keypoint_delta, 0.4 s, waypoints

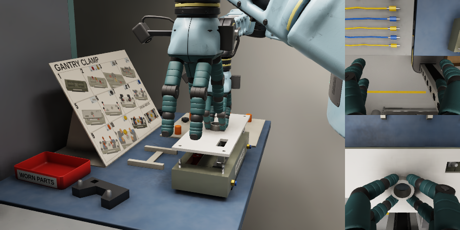R 110 254 844, 0 100 0, 32 0 95, 11, tips 19 -13 129, 19 14 130, -19 14 130, -19 -14 130. L 33 132 484, 0 100 0, 33 0 94, 112, tips 19 66 131, 19 -66 131, -19 -66 131, -19 66 131. Base. Camera 370, 0 26 96, 100 0 0

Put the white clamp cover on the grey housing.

R500508501505500510498500489t498523487i501463474m501463475r501538473 L501500500499500500499500500 B500500500
